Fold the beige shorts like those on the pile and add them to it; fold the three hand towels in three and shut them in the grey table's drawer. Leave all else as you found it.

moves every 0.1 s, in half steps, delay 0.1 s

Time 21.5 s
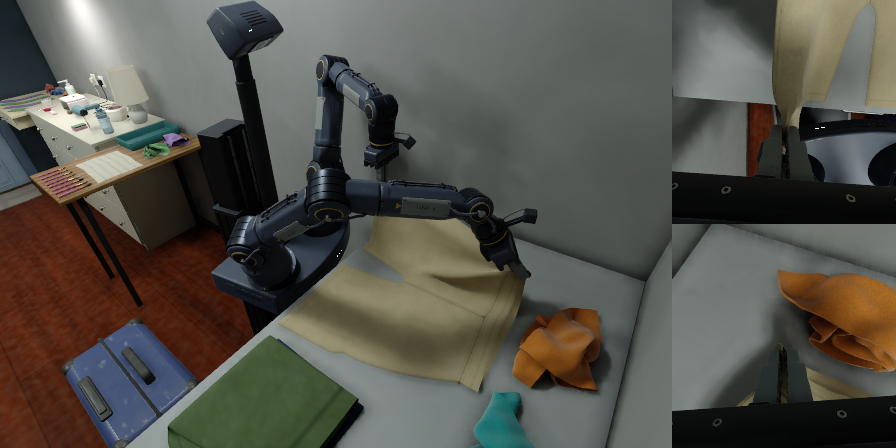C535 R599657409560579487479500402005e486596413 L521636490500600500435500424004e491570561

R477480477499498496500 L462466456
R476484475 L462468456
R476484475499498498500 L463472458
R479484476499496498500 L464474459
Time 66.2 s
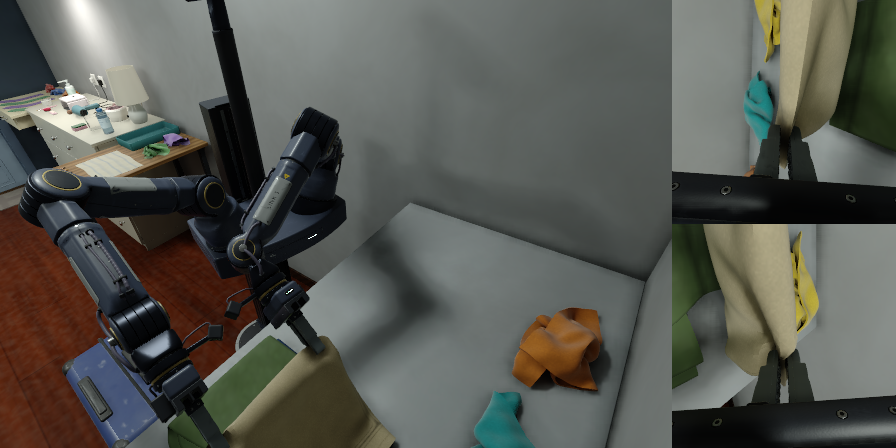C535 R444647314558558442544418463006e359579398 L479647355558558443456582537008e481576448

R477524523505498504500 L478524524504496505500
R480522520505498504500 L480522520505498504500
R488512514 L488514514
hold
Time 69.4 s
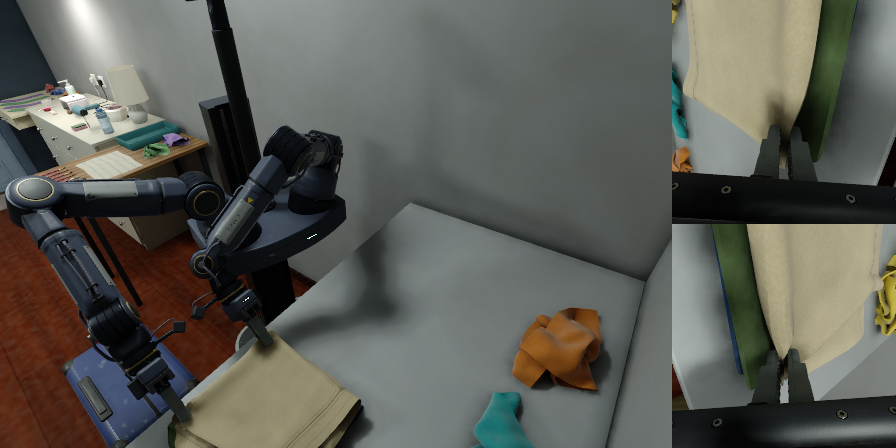C535 R411676342552574457557432453007e335589414 L446676383552574457443567548008e465585445

hold
R498502504
R496502505 L498500504
R492506509 L493504508
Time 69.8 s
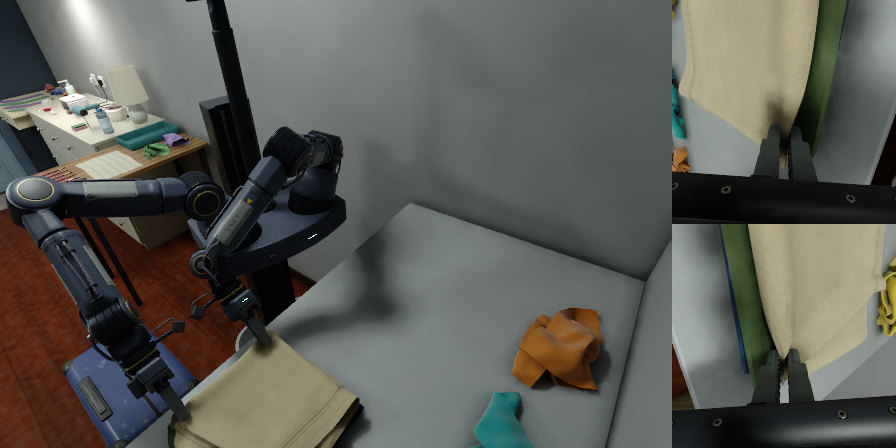C535 R411676342552574456557432453007e335589414 L446676383552574457443567547008e465585445

R488508511 L490506513
R488508511 L490506513
R491506512501500502507 L493504510501500502507
L495502506
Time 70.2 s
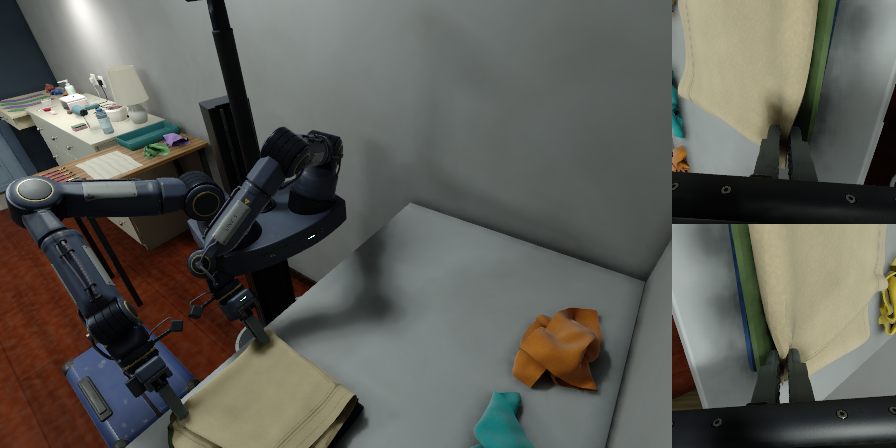C535 R410677343552573456556432453007e333590415 L444677385552574457443568547008e464585445

R495502506502500503515 L495500506501500502515
R495500506 L496500508
R495496506501500502513 L494498509501500502518
R491492512 L490496513
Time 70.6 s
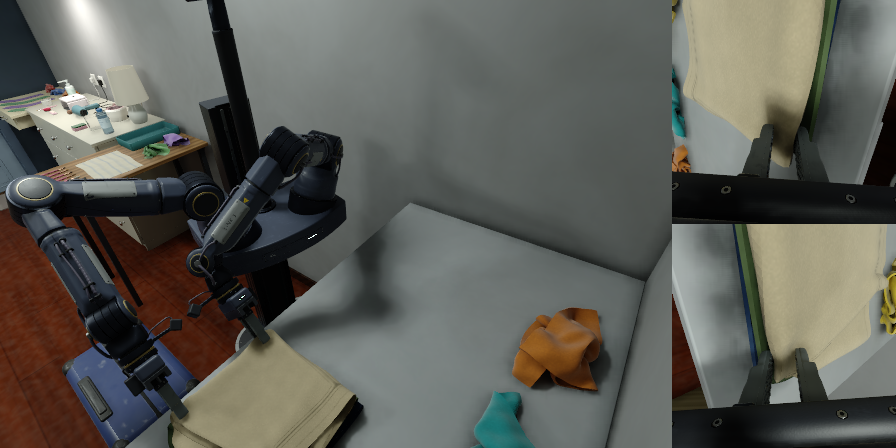C535 R409677344552574457557432453025e333590416 L443677385552574457443568547026e463585446

R486484515500500500503 L487482512501500502503e503494500
R480474520 L480472520
R475464524500500500504 L475464524500500500504
R475454524 L475454524
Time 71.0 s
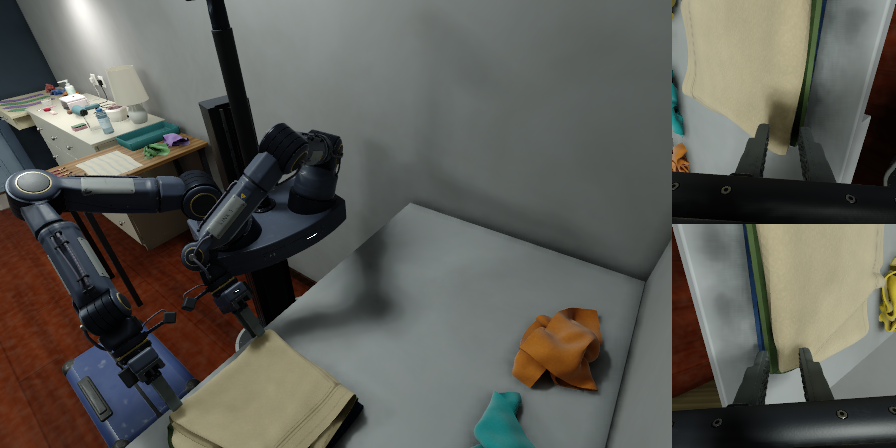C535 R404672348552574457557433453032e329588423 L439672389551574457443567548033e463582447

R477444520500500500505 L478444521500500500505
R482430519 L482430519
R485420516500500500504 L483420518498500501504
R491426512504506499500 L492428513500498503500
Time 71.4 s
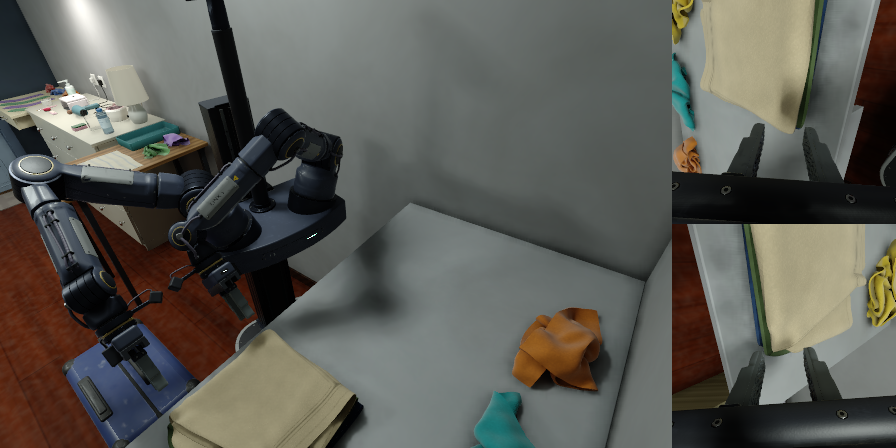C535 R400661351551574457557433452041e327584431 L435660392551574457443567548042e462576450

R498442507509514498500 L497446510502494506500e516480511
R501454502510520497500 L502458506502492509500
R504456502513524498504 L505462506501490512505
R504458502515528496500 L506464508501490512500
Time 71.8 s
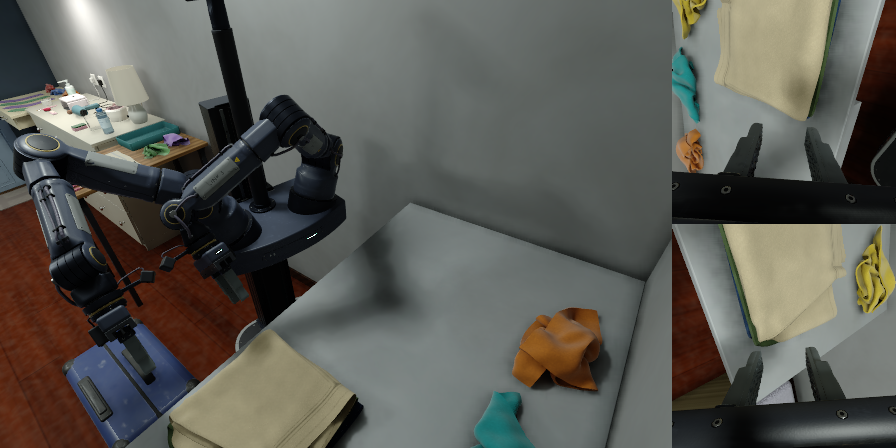C535 R400648352547577456549436440045e332571437 L434648394549578460436563545047e467569454

R504460502515528496503 L507466510501490512500
R506460501516526498500 L507466510501490512500
R509460498516526498500 L510468510501490512504
R513464498515526496500 L511468512501490512500
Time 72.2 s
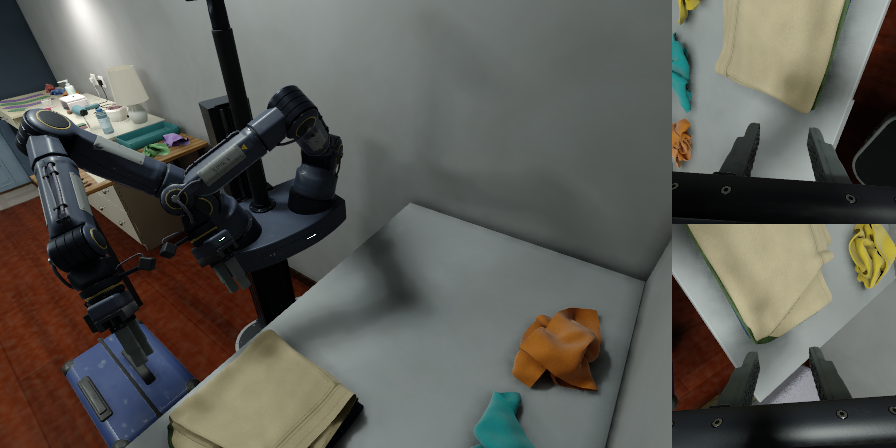C535 R401639351539581457533444424048e341560439 L436641395544582465428556541051e471565457

R513466498515526496505 L514470512501490512503
R515466496515528496500 L517470512501490512500
R516466495516528498500 L518472511501490512500
R520468493516526498500 L521474512501490512500
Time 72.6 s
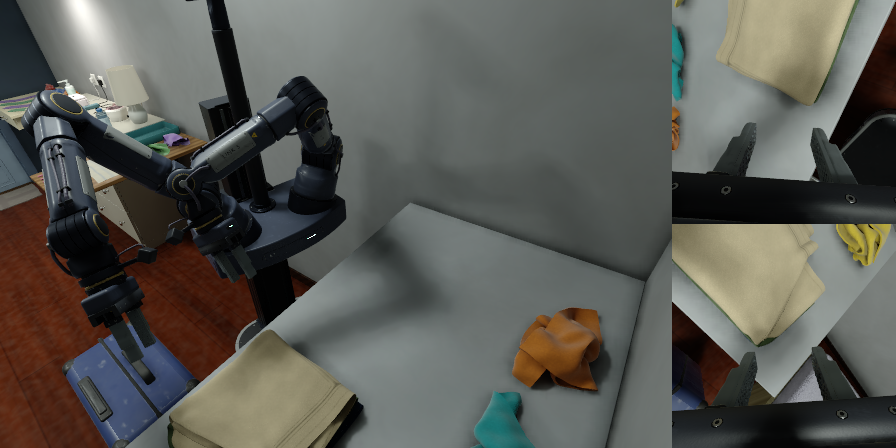C535 R404633350534585459518451414053e348554438 L439636397540586468421550536054e476562459

R522470493515526496504 L521476512501490512504
R526472491515528496500 L524478512501490512500e534492509
R527472489513526498503 L528478511501490512503
R532474486516526498500 L533480510501490512500
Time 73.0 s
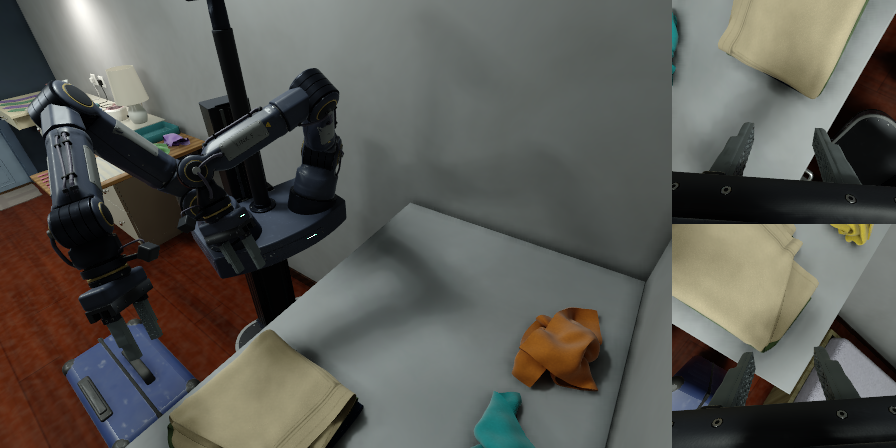C535 R410627347527589463497463407060e358549435 L445630399534590472414542530061e485558462

R535478486516528498500 L533482510501490512500
R538480484516528498500 L536482511501490512500
R540482483515526496504 L539484508502490513505
R543484480515526496500 L543486507502490513500
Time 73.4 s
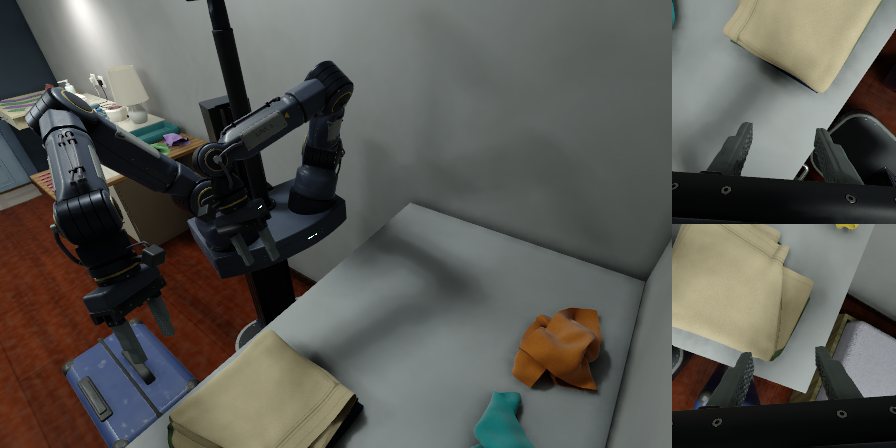C535 R417623343522592469477474406064e361552425 L452627400528593476409533524066e493556466

R547486479515528496503 L546490508501490512500
R552488479514528499500 L549492508501490512500
R555490476514526499500 L552492506501490512504
R559492473515526496500 L556494505503490510500
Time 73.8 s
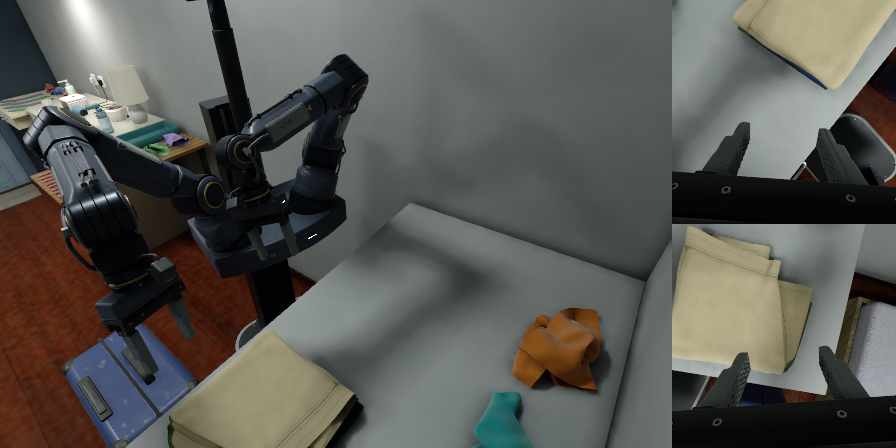C535 R426621339518595475460484410067e365556416 L461625401522595478405526518070e500555470

R557496472513524498500 L555496503503490510500
R536498485509516498500 L535498503500494507500
R515498496502506499503 Le516506501
hold
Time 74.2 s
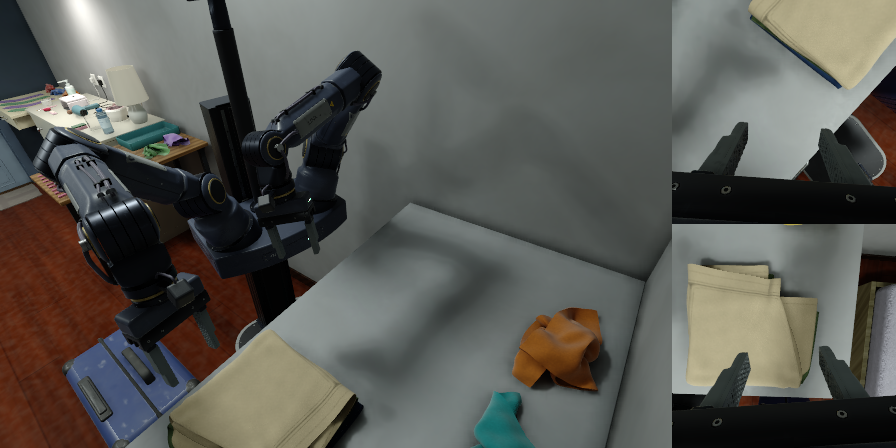C535 R436620334517597481447492415067e374562404 L470625401517597480403520513070e507554474

hold
R502498503500500500500
R502498503
hold
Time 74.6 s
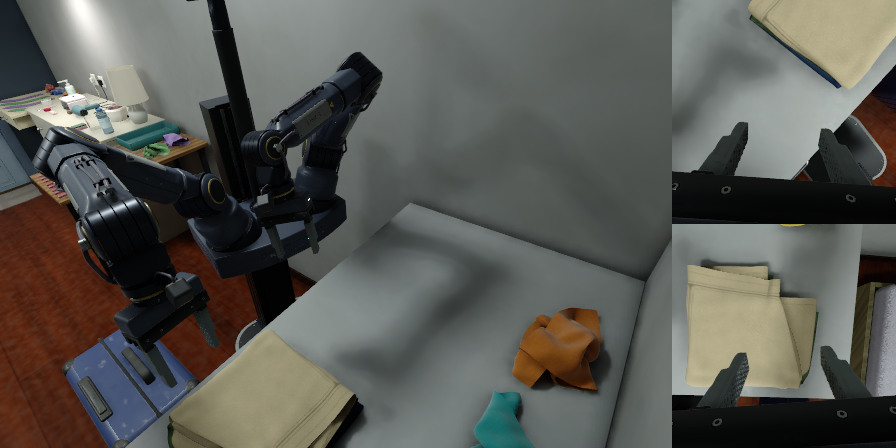C535 R436620334517597480447492415070e374562404 L470625401517597480403520513070e508555474

hold
B501500501
B505497510
B514492527
B523487545
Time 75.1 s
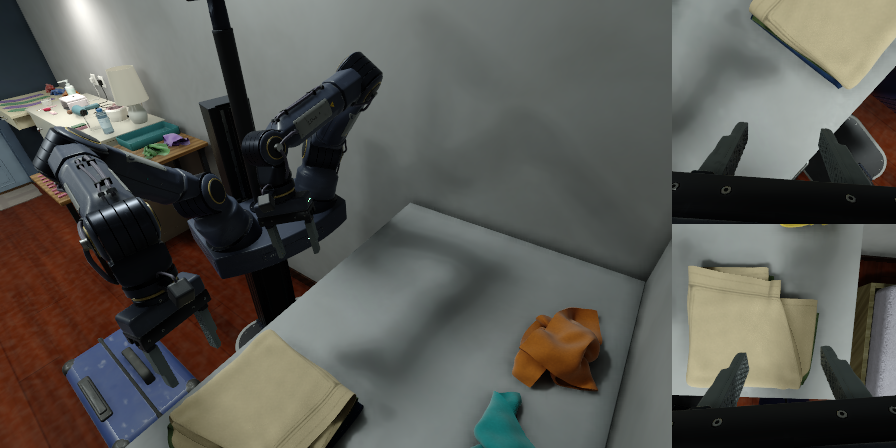C535 R438620333517596480448492415070e375562403 L471625402517596480403520512070e508555474

B530484557
B531483559
B529485556
B522488543
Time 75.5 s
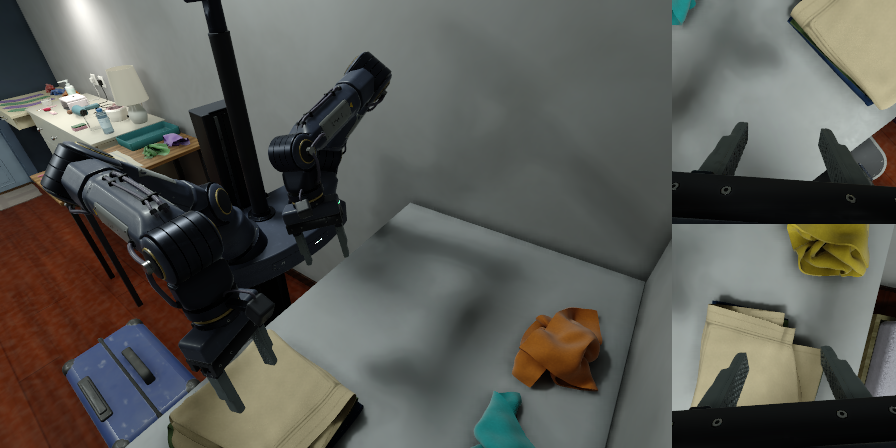C535 R470621322520597484464492407070e398562378 L491625395520597484402520495070e515555473

B513493525
hold
hold
hold
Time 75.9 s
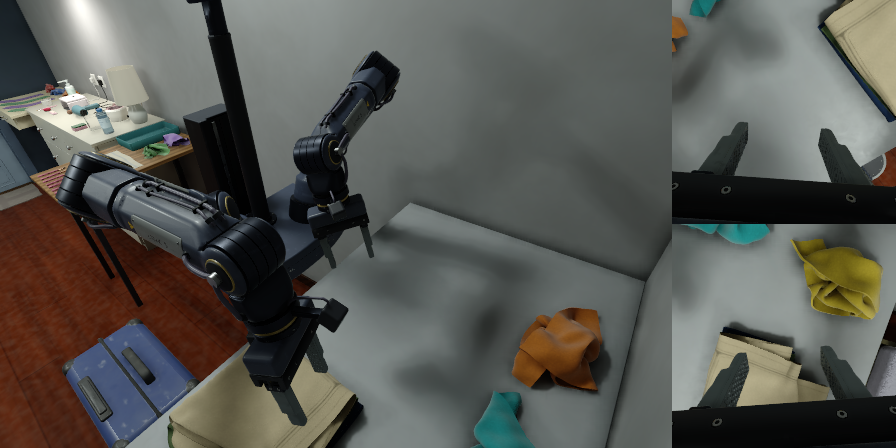C535 R482620320521597485470492405070e404561374 L498625394521597485403520489070e517555474

hold
hold
hold
hold
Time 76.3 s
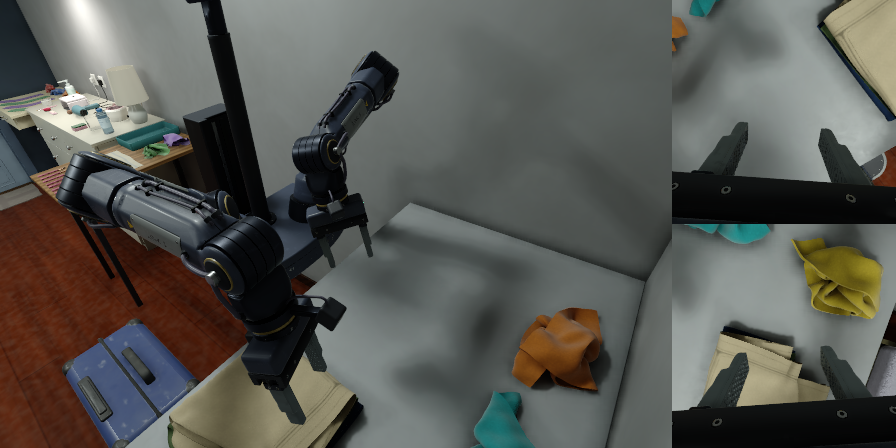C535 R482620320521597485470492405070e404562373 L498625394521597485403520489070e517555474

R510508497499504498500 L511496524498502501500
R523520490498510494500 L522496546495504504500
R530526487498512494500 L531494561494504505500
R532528486497512492500 L534494567494504505500
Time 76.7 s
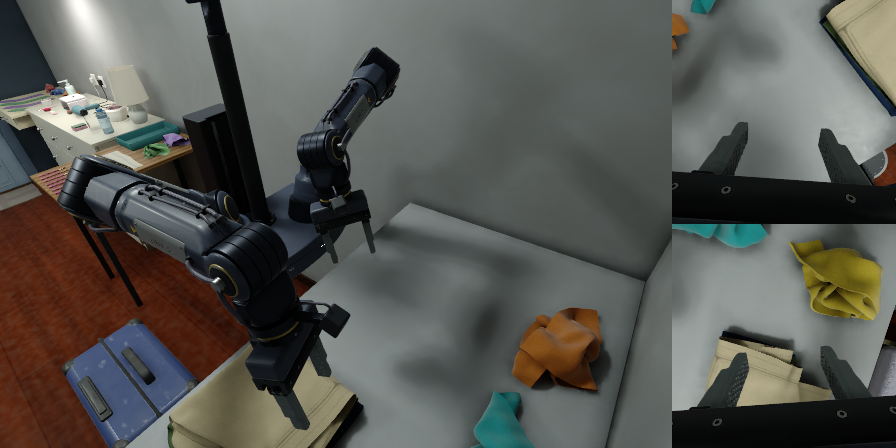C535 R485623318523596483465492407070e406564371 L501625400520597483402518491070e520552483

R536532481497514492500 L536494573494506505500
R537534479496516491500 L538494577494506505500
R540536477496518491500 L542492581492506506500
R542538479496518491500 L542492586492506506500e489484611
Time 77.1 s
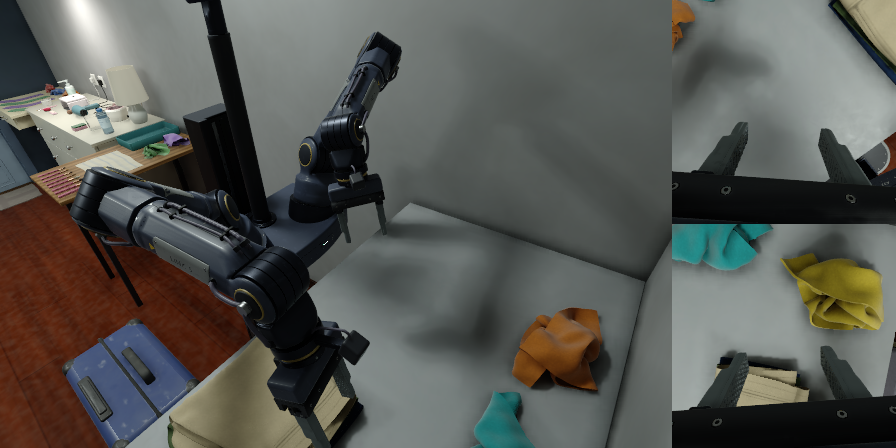C535 R491630314526594479456492410070e410567369 L508624413516596478401515493070e522548499

R545540476496518491500 L546492591492506506500
R545540476494518489500 L546494591492506506500
R543542475494520489500 L547492592492506506500
R542540476494520489500 L546492591492506506500
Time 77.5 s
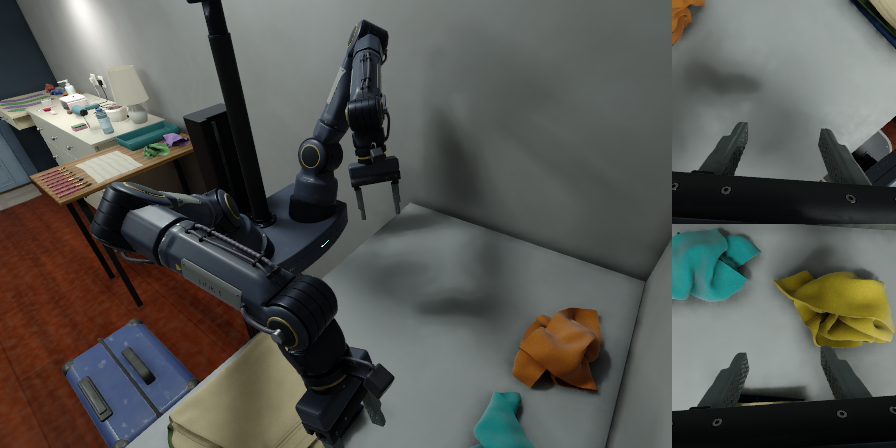C535 R502640308529591472443494418070e419574364 L519622434510595470400510498070e510542529

R543542475497520490500e540536483 L544492592493508508500
R541538474497518490500e538538484 L542494586493508508500
R540538477496516491500e539534488 L542492581492506506500
R539536478494516492500 L539492581494506505500
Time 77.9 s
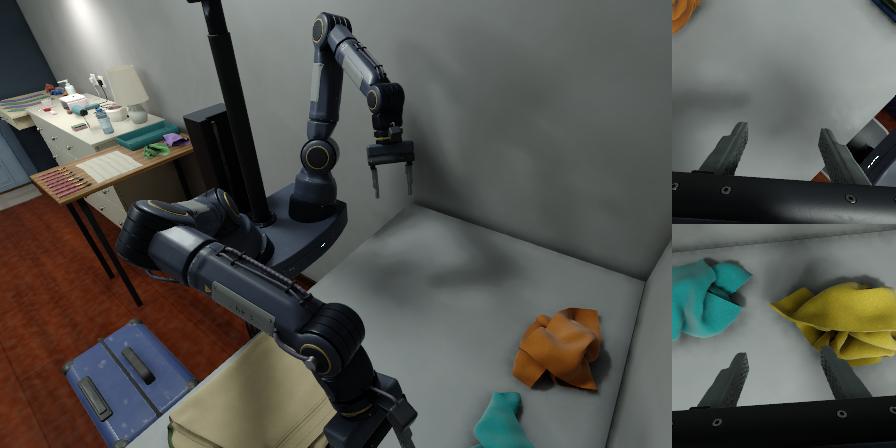C535 R511649302531589466431497428070e428581361 L529621452503593464400504502070e486538536

R536532481496516491500 L537492575494506505500
R531528481497514492500 L534496567494506505500
R528526484497512492500 L529496561495506504500
R525524486498510494500 L525496553497504502500
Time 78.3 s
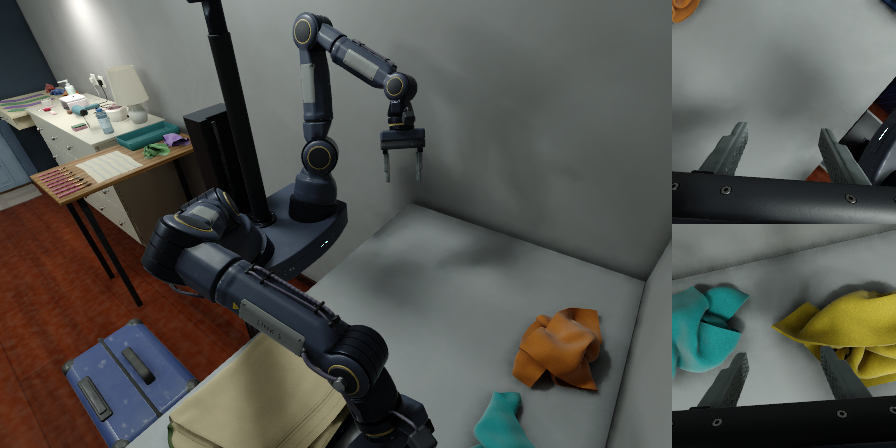C535 R519656298532586460423499436070e436587360 L537620467499591459400501506070e479537535

R512510493498506497500 L514496532498502501500
hold
R498496501
L498500501
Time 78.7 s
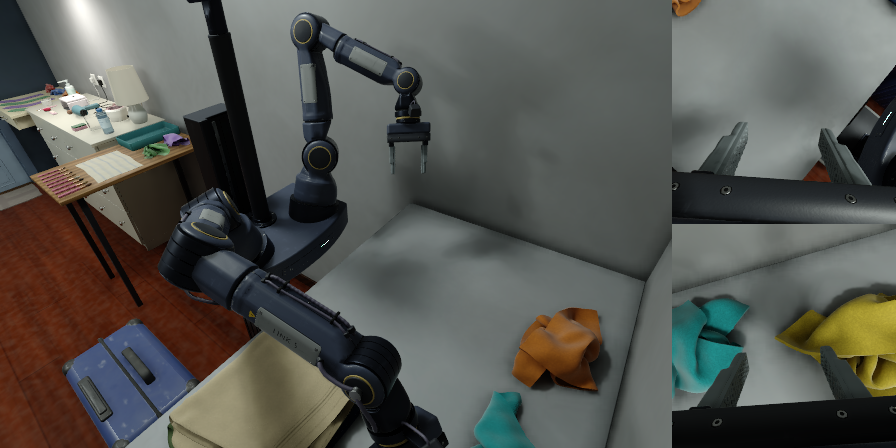C535 R522659296532585458421500439070e438588360 L539619473497591458400500507070e478537535

hold
hold
L498500501
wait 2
L498500501
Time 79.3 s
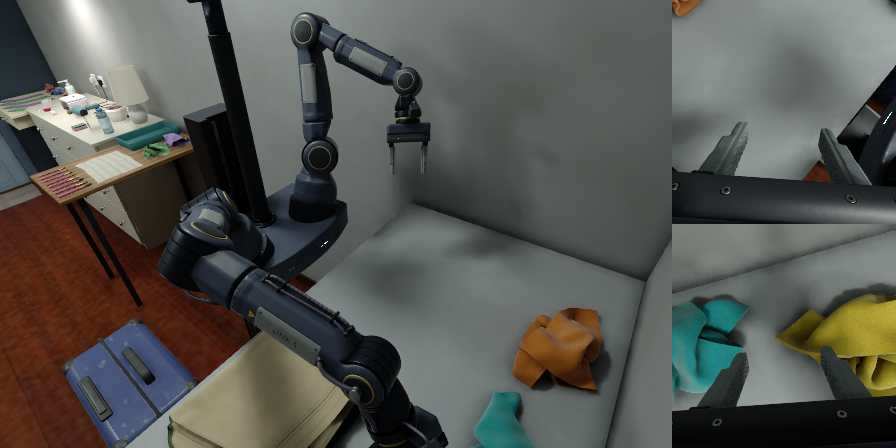C535 R521658296532585458421500439070e438588360 L539619473497591458400500507070e479537535

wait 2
R500500503498494504497
R500500503494488509496
R501500504491482512500
R499500506491482512497
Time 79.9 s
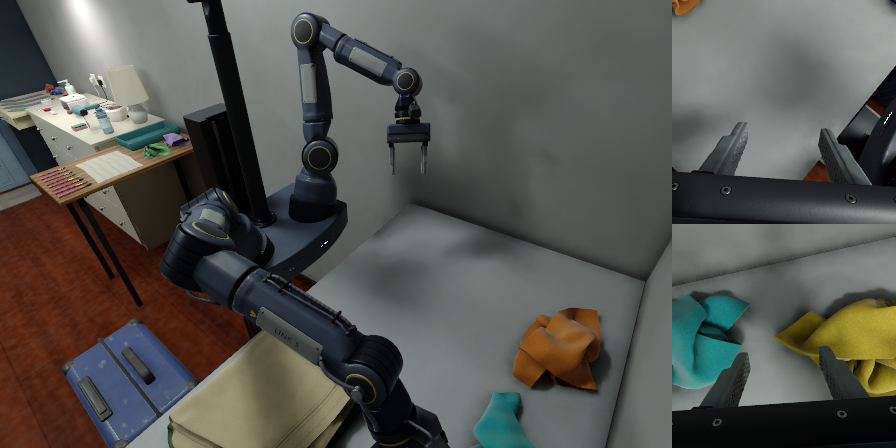C535 R522659296531585458426493433066e438588360 L539619473497591458400500507070e479537535

R499500506492480513500
R499500506492478516497
R501502504490476517500
R501504504489476516500
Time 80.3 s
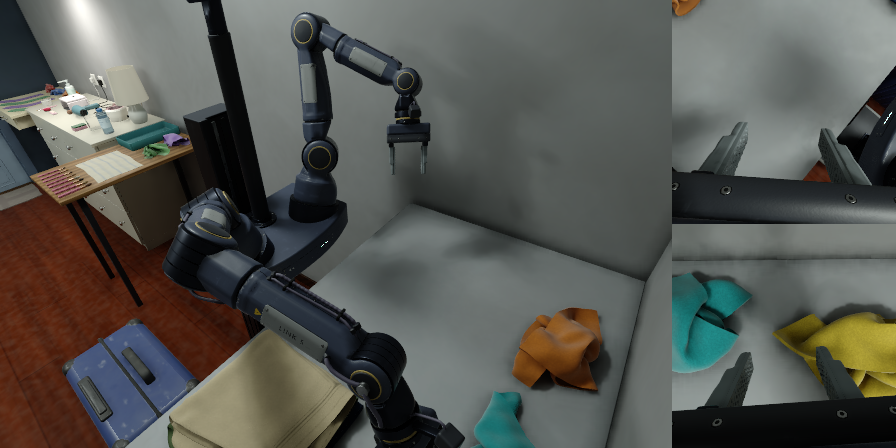C535 R522659297529586457437483424062e439589361 L539619473497591458400500507070e479537535

R501506504488474517500
R500506503489474518495
R500506503489472518500
R498508501489474518500
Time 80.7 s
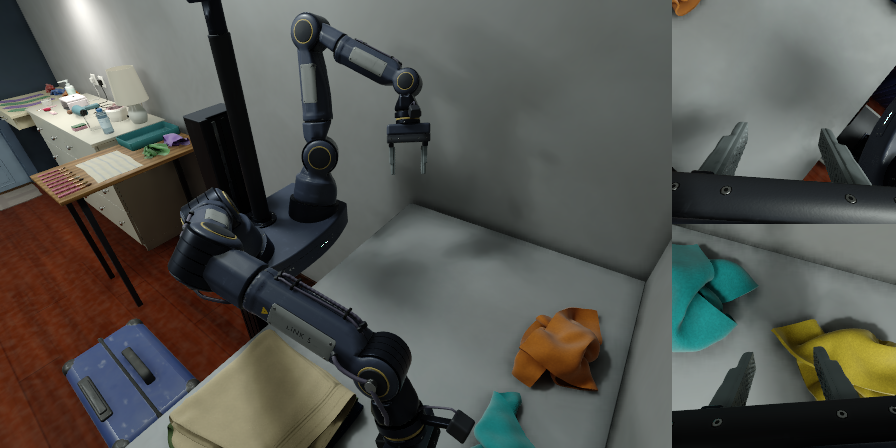C535 R522661297526586456456470415057e441589361 L539619473497591458400500507070e479537535

R498510501487472520500e506512498
R498510501487472520495
R498512501487470520500
R501512502487470520497
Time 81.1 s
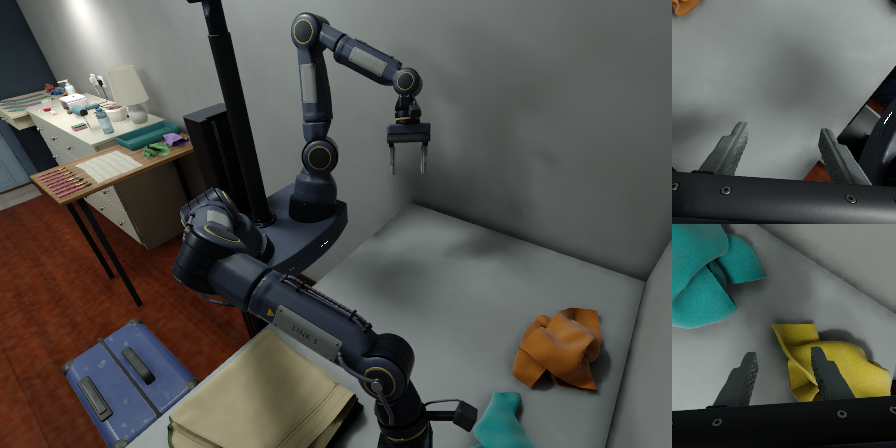C535 R522664297523585453484455412052e442591361 L539619473497591458400500507070e479537535

R500512500487472520500
R500512500487472520497
R500514500489472518500
R500514500489472518500
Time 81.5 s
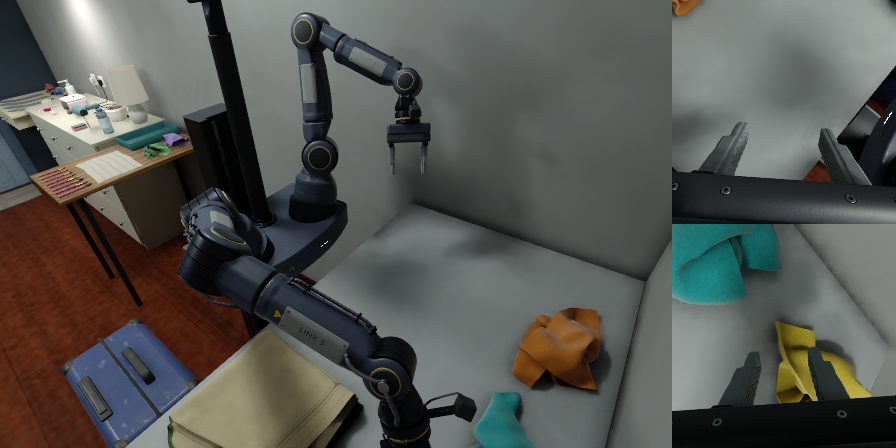C535 R523666297521584450506448415046e444592361 L539619473497591458400500507070e479537535

R500514500489472518500
R500514500490476517500
R499518496493486510500
R503522490497496502497
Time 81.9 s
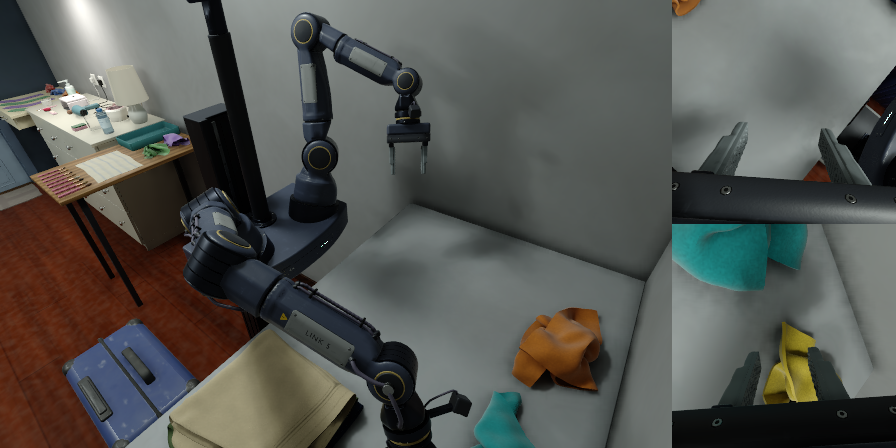C535 R523671296520583448529444423046e446594361 L539619473497591458400500507070e479537535

R505528486500500500497
R505528484500500500497
R506528481
R507528480
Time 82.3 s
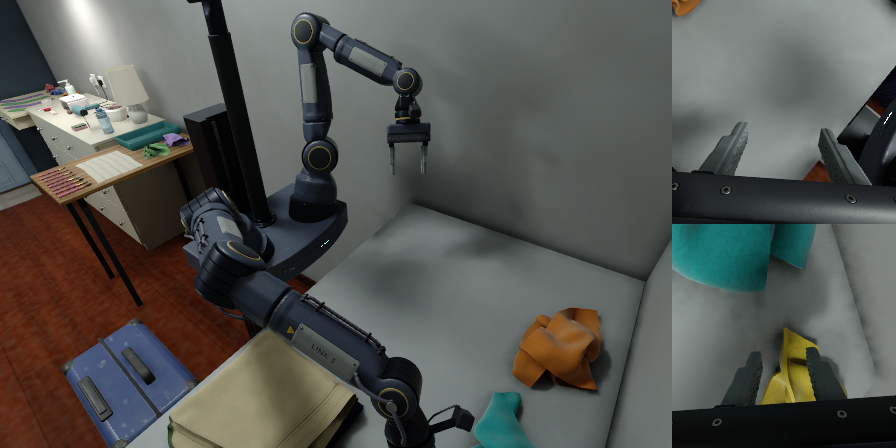C535 R524677293520583448530444423043e449601361 L539619473497591458400500507070e479537535

R507526482
R505522484
R503512490
hold
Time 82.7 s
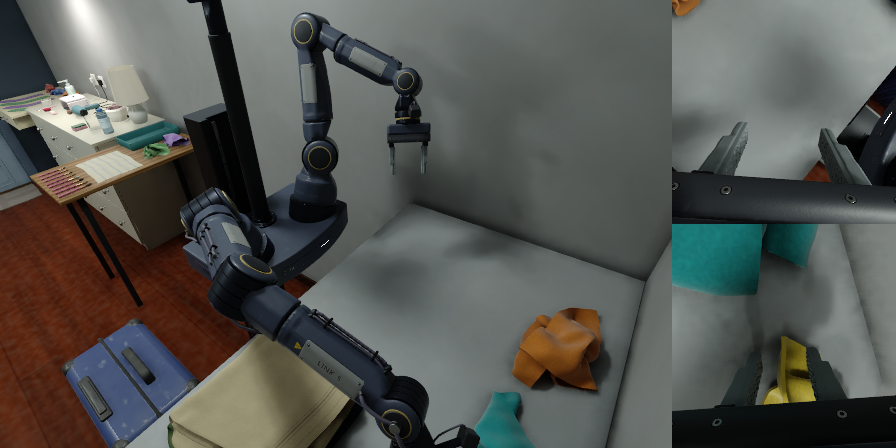C535 R526682289520583448530444423043e452608361 L539619473497591458400500507070e479537535

hold
hold
R496498501500500500487
R494500499500500500473
R496502498
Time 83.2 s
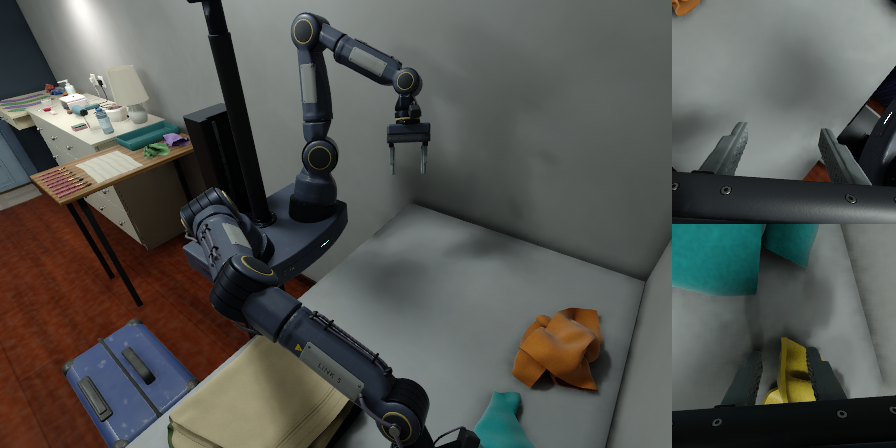C535 R525682289520583448530444423042e452608361 L539619473497591458400500507070e479537535

R498502497500500500473
R499502498
R499504498500500500497
R500508497
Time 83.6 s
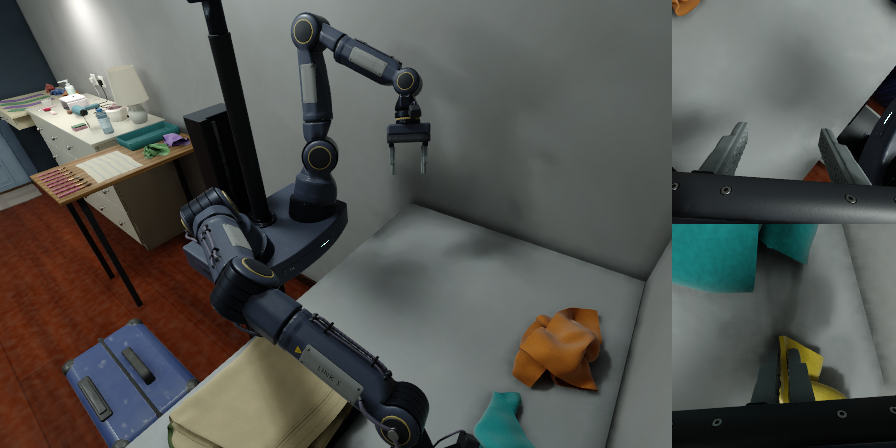C535 R525683288520583448530444423003e452609361 L539619473497591458400500507070e479537535

R502508496
R502506496
R499504496
R499504498
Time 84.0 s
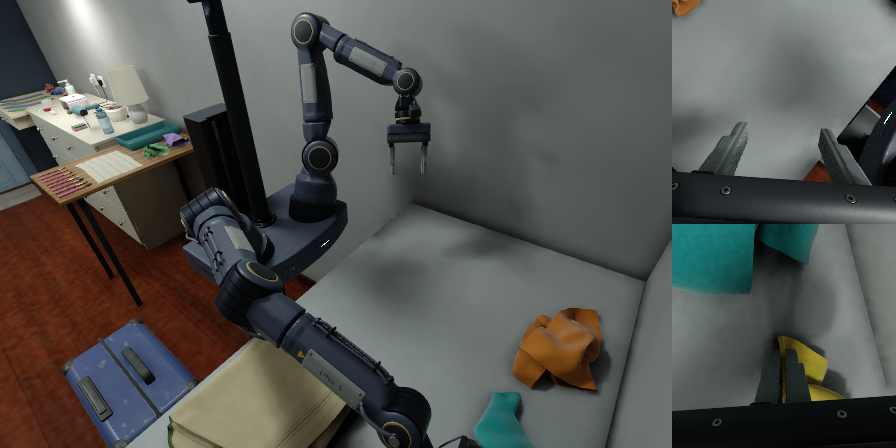C535 R526685287520583448530444423003e453611361 L539619473497591458400500507070e479537535

hold
hold
R494478502500504497500 L500498500496504501500
R488456501502506493500e477474490 L502496499493506500500
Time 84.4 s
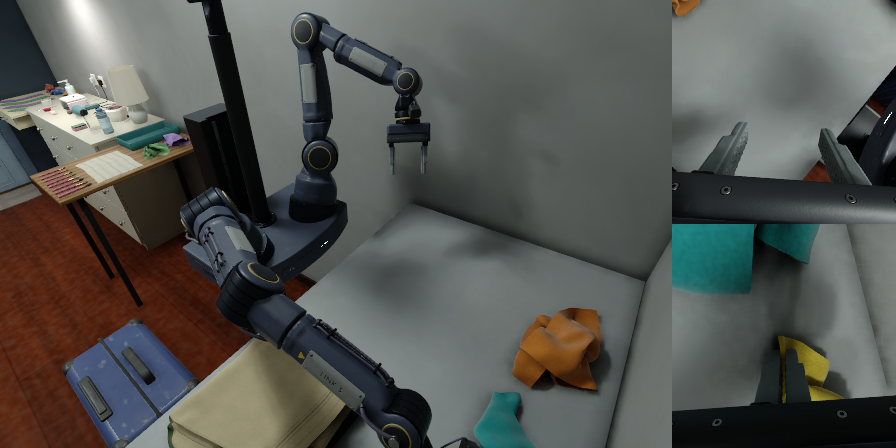C535 R526685287520583448529444423003e454612361 L539619473497591458400500508070e479537535

R486442501501508492500 L503496498491506502500
R486442501501508492500 L502496496491506502500
R490440503503508490500 L504496495491506502500
R488438504503510490500 L503496498491508502500
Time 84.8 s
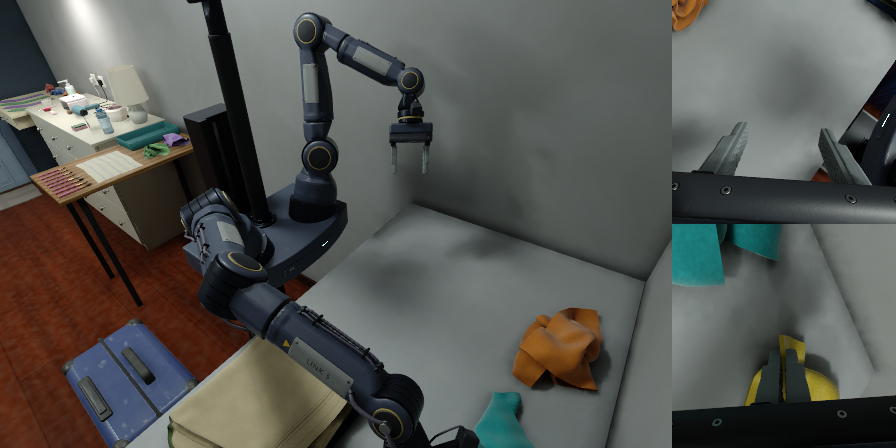C535 R523673287522582447521443421003e448604360 L540619471494588452401500513070e480537535

R485434506502510489500 L503496498490508500500
R486430508502510489500 L503496498490508500500
R484428509503510488500 L502494496488508501500
R486426511503512488500 L502494496488508501500
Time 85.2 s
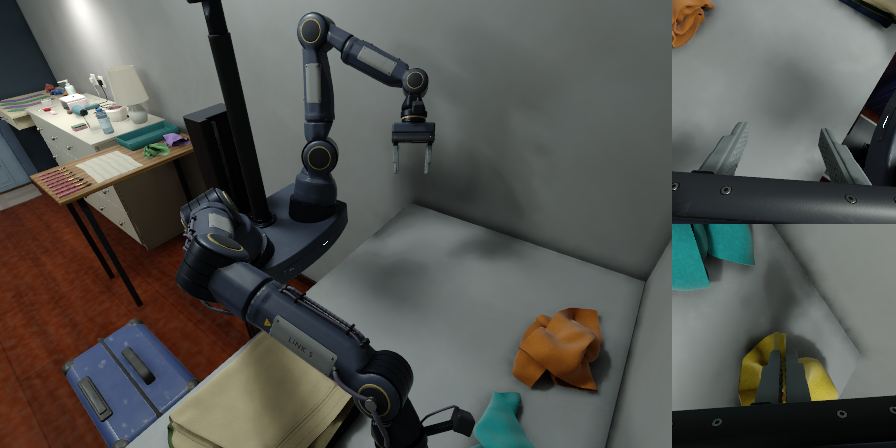C535 R521659288525581447511443418003e443594360 L541618471490584447402500518070e483538535

R485424514505516486500 L502496496491508502500
R488418517507518482500e470460507 L502496496492506503500
R487420520507520480500 L502496499492506503500
R484416522507522477500 L500494497491506502500
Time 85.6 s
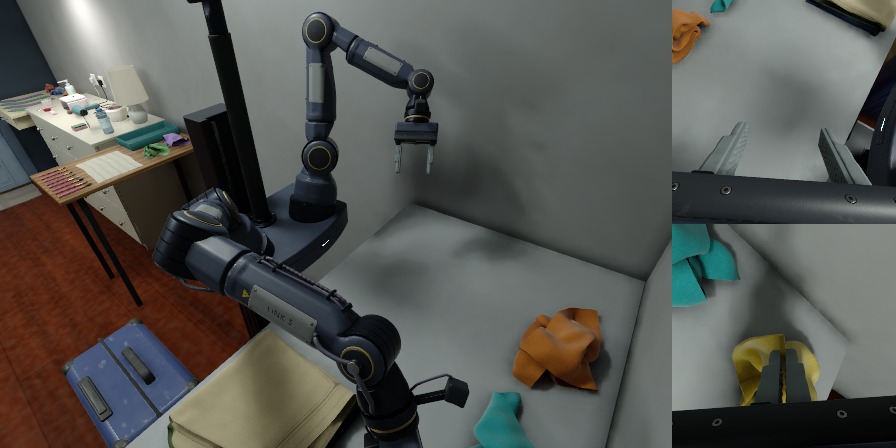C535 R518643291528580447495446416003e436584362 L542617469485580442403499523070e486538535

R486412528507522477500 L502494499491506502500
R489410531507522477500 L502494499491506502500
R491410534507524477500 L502496499491508502500
R491412537507524477500 L500496497491508502500
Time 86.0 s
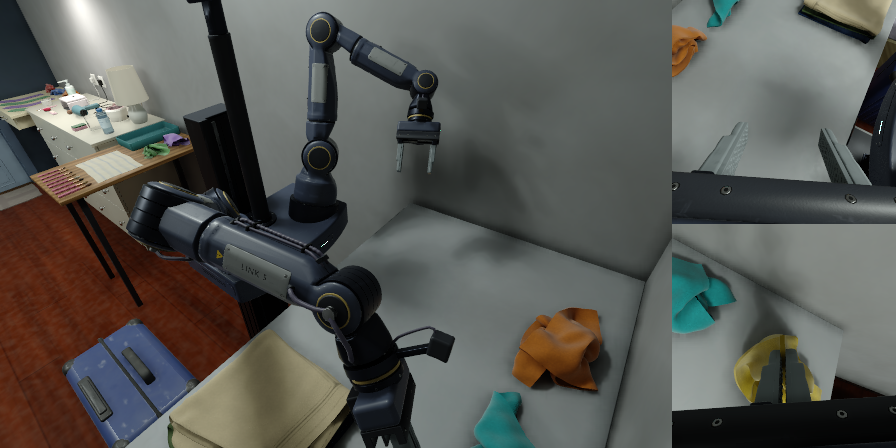C535 R515625296532578446472453416003e429573366 L543616469482576438404500528070e489538535

R490412540509524476500 L500494497492506503500
R489416538510524477500e475464527 L499494498492506503500
R492418539509524476500 L500494497491506502500
R494422542511524474500 L500494497491506502500
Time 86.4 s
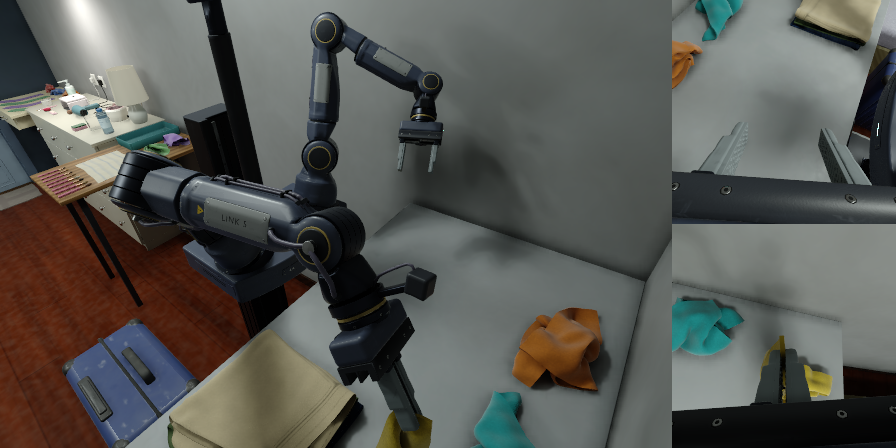C535 R513604305537575444447468422003e422561374 L543615468476571434406500534070e493539535

R497426545513522475500 L499494498492506503500
R500424550517522472500 L500494497494506502500
R504428552517522472500 L500494497494506502500
R508430554515522474500 L499494496494506502500
